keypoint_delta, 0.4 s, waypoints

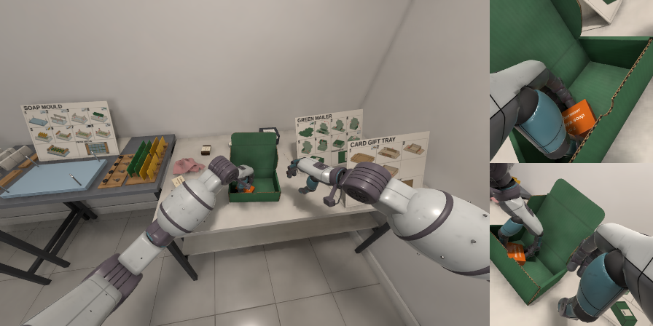R 205 485 430, -15 94 30, -43 -34 83, 50, tips 21 22 153, 30 93 154, 6 93 154. L 3 622 514, 3 100 4, -47 5 -88, 50, tips 21 -21 154, 30 -92 155, 5 -92 155. Base. Head 4 42. Camera 1431, 0 67 74, 100 0 0

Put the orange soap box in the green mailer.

R500500500498498503502501496t500499500i500500500m500501501 L500500500498500495502499503t500503500i500497500m500497500
